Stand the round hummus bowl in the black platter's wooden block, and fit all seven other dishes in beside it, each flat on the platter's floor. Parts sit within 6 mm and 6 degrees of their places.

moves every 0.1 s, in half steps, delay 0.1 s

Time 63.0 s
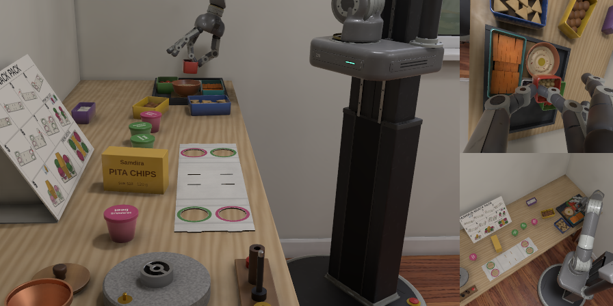C520 R468591754467592479408464483000t500490675i530594676m500510677r470606671e530470698

R481510571502512501500
R485514551502510501500
R491516532502506501500
R495510515
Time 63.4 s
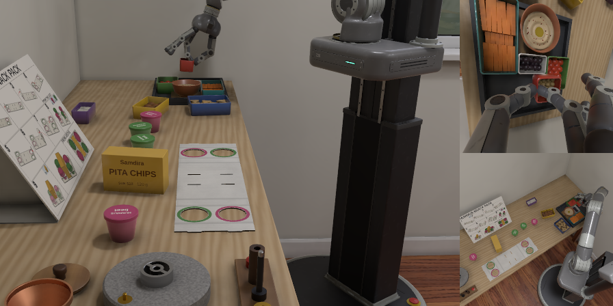C520 R463594770466592482407464492000t500490675i530594676m500510677r470606671e527482706

R500502503502502501500
hold
R500498497502500501500
R498500499
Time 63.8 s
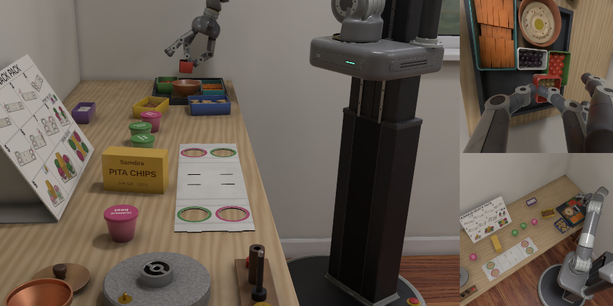C520 R463595772465592483407464493000t500490675i530594676m500510677r470606671e527483707

hold
R500500500501500496500
R498500499503500490500
R496500499502500489500
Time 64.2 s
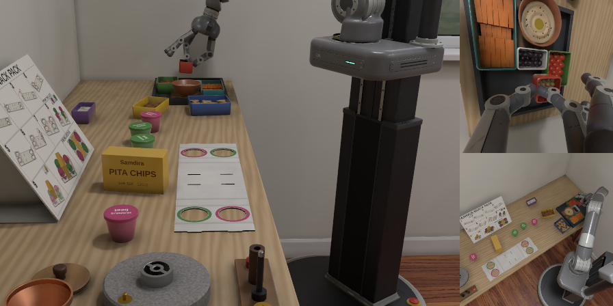C520 R463595772466593484407465493000t500490675i530594676m500510677r470606671e526484706

R497498500502500491500
R502498501501500496500
hold
hold
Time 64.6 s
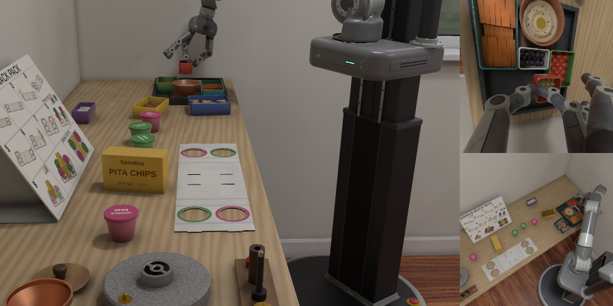C520 R462596772472595485405471492000t500490675i530594676m500510677r470606671e524485705

hold
R500512500
R501524498497500500500
R501530498
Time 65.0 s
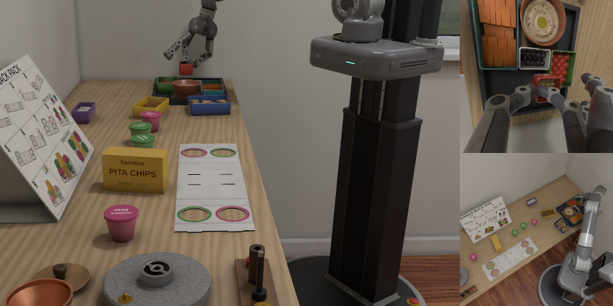C520 R463597771473595485405471492000t500490675i530594676m500510677r470606671e523486705

R500526500
R500526497
R498526496
R497526497e490516499
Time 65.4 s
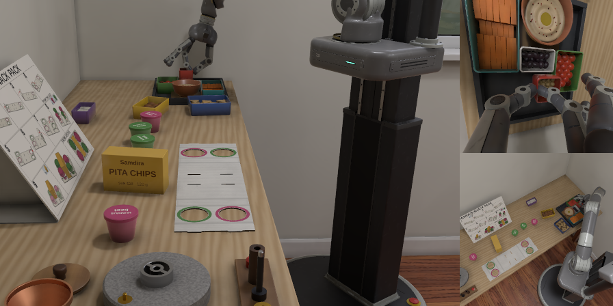C520 R462604771473595483405471493000t500490675i530594676m500510677r470606671e523490707

R498526499
R500528497
R501524498
R500516500
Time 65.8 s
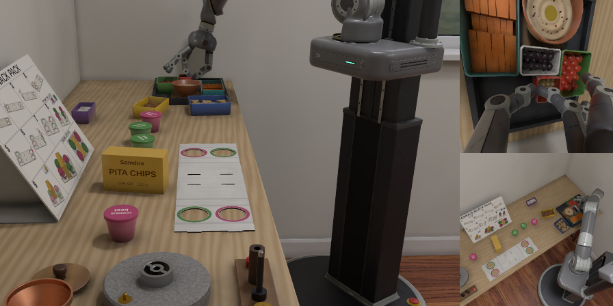C520 R462610771473595484405471493000t500490675i530594676m500510677r470606671e521493707

R500510500
hold
hold
Rt500512495m500481491r500501499
R500500500t500499500m500499500r500501500
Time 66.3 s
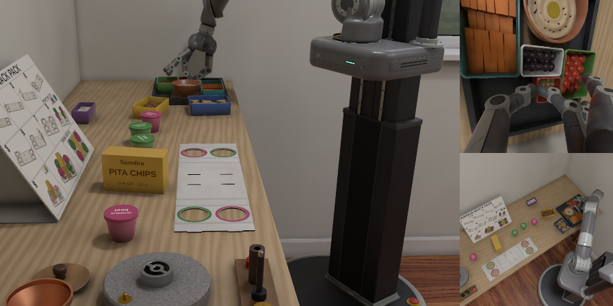C520 R462612771472595484405471493000t500490675i530594676m500510677r470606671e521495708

R500498500t500498500m500501500r500501500
Rt500497500m500502500
Rt500497499m500503499
Rt500493500i500509496m500506500r500505497
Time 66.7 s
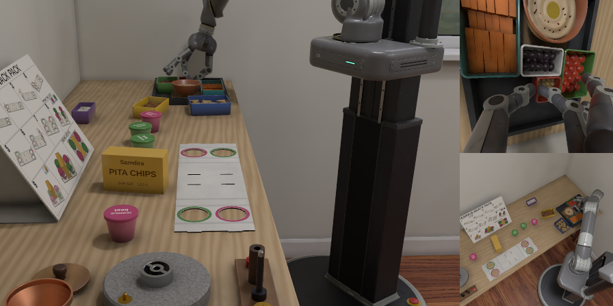C520 R462612771472595484405471493003t500487675i530594676m500513678r470606671e521494708

Rt500493500i500519490m500506500r500507495
Ri500518490m500504501r500513490
R500498500i500516490r500512490
R503482500i500513491r500510492
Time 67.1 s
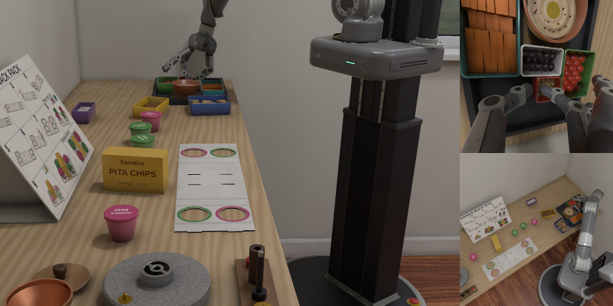C520 R462612771472595484405471493015t500480675i530612667m500518678r470615665e521494708

R504462498i500510492r500507494
R498448493502496501500i500506495
R485446487502490501500i500503497r500502498
R465462473502480504500
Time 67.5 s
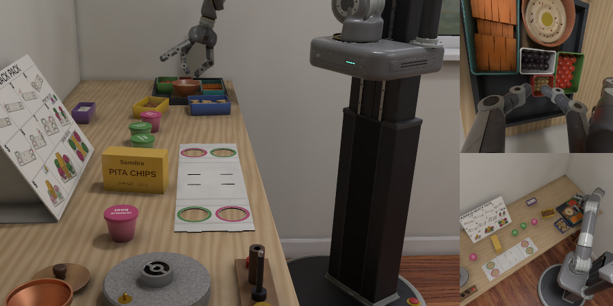C520 R462603770472595484405470490016t500479675i530624658m500519678r470624658e522490706

R449482458502470507500i500501499
R445494450501466508500
R445498447499466507500
R452502445499466507500
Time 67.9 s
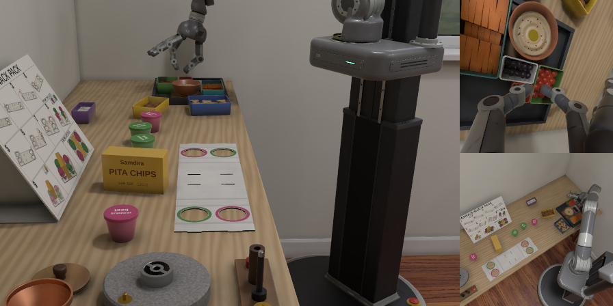C520 R451599761471593479411466470016t500479675i530625657m500519678r470625657e521488704

R455502442499466510500
R460500439499466510500
R464498437498466509500
R470500434498466509500e488504487
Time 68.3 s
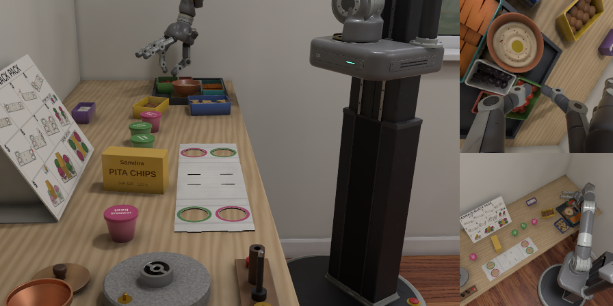C520 R442599748472591471425460448016t500479675i530625657m500519678r470625657e519490702

R474500432498466509500e488502487
R478500431495466509500e491502489
R485500432495466509500
R489502430495466506500
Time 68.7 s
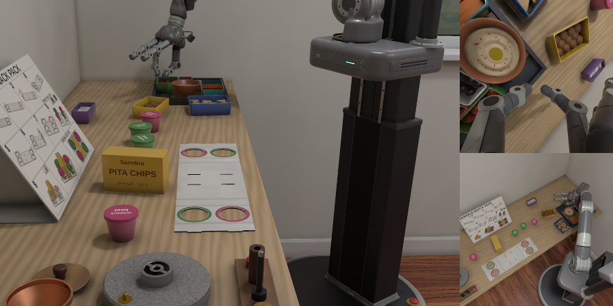C520 R436599732475589462444454431016t500479675i530625657m500519678r470625657e516490700

R492502430495468506500
R496504428495468506500
R502506430493466505500
R505508439493470505500
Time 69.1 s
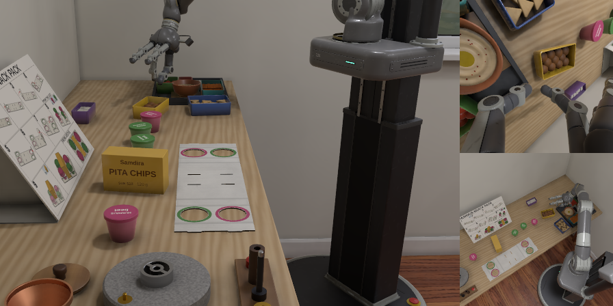C520 R435600716482586453465450421016t500479675i530625657m500519678r470625657e515489697

R506508447493476505500
R504510461495482503500
R504514474496488502500
R502510486499494502500
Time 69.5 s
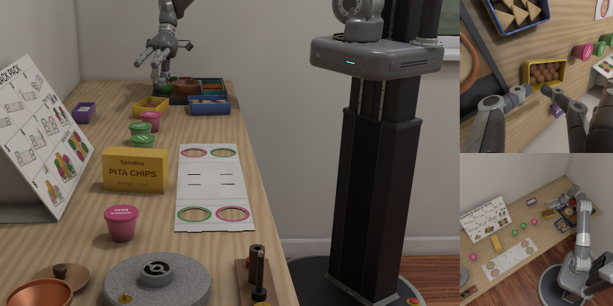C520 R436602706487584447481446418016t500479675i530625657m500519678r470625657e514490696

R501502496500498500500
hold
hold
R503524500
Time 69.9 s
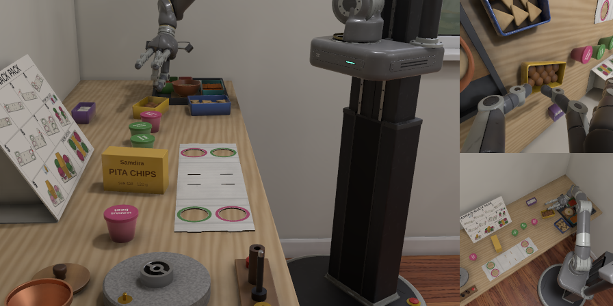C520 R436603705488584447483446418016t500479675i530625657m500519678r470625657e513491696

R504544498498502499500
R504548498
R500538500t500503500m500496500
R500528500t500504500m500495500
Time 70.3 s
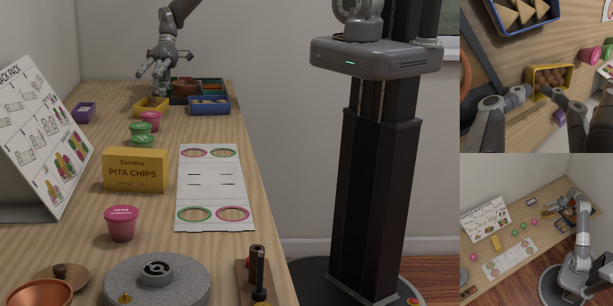C520 R437611705489584446481445419016t500479675i530625657m500518678r470625657e512495697

R500516500m500495500
Rt500504501m500495500
Rt500504501m500495500
Rt500504500m500495500
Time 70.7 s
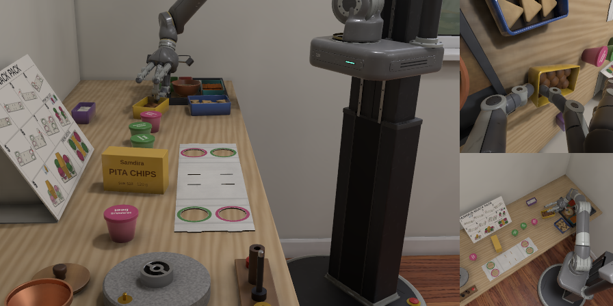C520 R437615705488584446481445419006t500484676i530625657m500512678r470625657e511498698

Rt500501500m500499500
Rt500509496i500497503m500486493r500497503
Rt500518491i500493506m500472485r500493506
R500496500t500525486i500493506m500464477r500493506
R500486503t500524487i500492506m500465478r500492506
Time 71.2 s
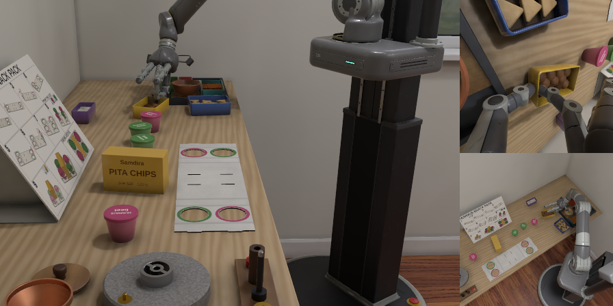C520 R437615705488584447481445418000t500486676i530622659m500509678r470622659e512498698

R500474503i500492506r500492506
R499458510500504500500i500492506r500492506
R497442521499510502500i500492505m500464478r500492505
R495434549497518500500i500492505r500492505
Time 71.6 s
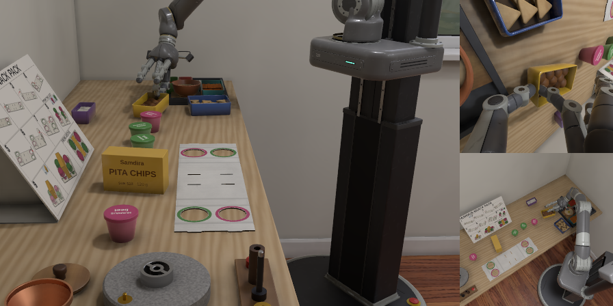C520 R437610706488584447480446418000t500487675i530613667m500509677r470612667e513495697

R494438571497528500500i500492505r500492505
R496452584497534500500t500523489i500492505r500492505e520490520
R498466588496536502500e519498521
R502480589497536503500e521504528
